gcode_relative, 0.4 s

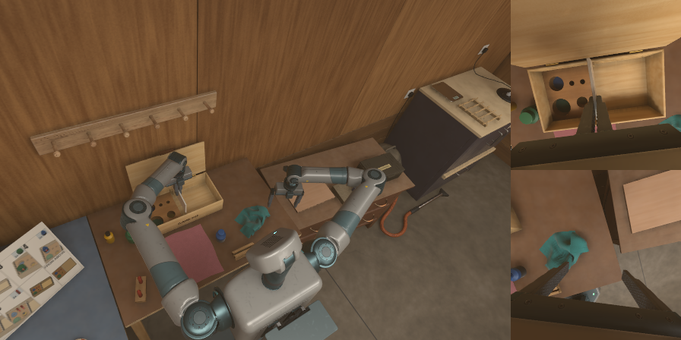R 440 -405 161, 0 0 -100, -45 -89 0, 128. L 739 36 158, 5 0 -100, 0 -100 0, 5. Base. Camera -151 355 1537, 47 -42 -77, -51 -85 14

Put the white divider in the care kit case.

T2 G91 G1 X0.0 Y1.5 Z-5.6 A0.0 B0.0 C0.0 S0.0
